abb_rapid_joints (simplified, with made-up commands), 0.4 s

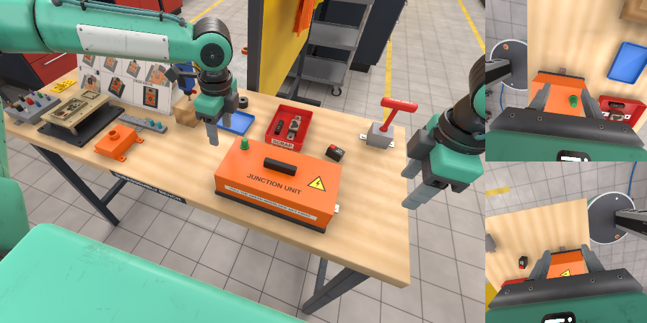R joints 89 48 -75 126 -82 102 -8, 446 -184 192, 0 0 -100, -100 6 0, 60. L joints 112 48 -111 116 101 -79 -30, 514 213 147, 0 0 -100, 100 -7 0, 59. Torso joints 659. Base. Camera 128 24 545, 60 21 -77, 32 -95 0
T_ROB_R: MoveAbsJ [89.2,48.0,-74.6,126.0,-81.7,102.2,-7.6], v10, fine, tool0;
T_ROB_R: g_MoveTo 59.6;
T_ROB_L: MoveAbsJ [112.3,47.9,-111.3,116.1,101.3,-79.5,-29.8], v10, fine, tool0;
T_ROB_L: g_MoveTo 59.5;
Set_torso [658.7];
Set_base [0.0,0.0,0.0];

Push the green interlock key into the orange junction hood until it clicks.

T_ROB_R: MoveAbsJ [89.2,47.9,-74.6,125.8,-81.7,102.2,-7.7], v10, fine, tool0;
T_ROB_L: MoveAbsJ [118.0,60.2,-110.9,120.7,103.6,-86.3,-36.7], v300, fine, tool0;
Set_base [0.0,0.1,0.0];
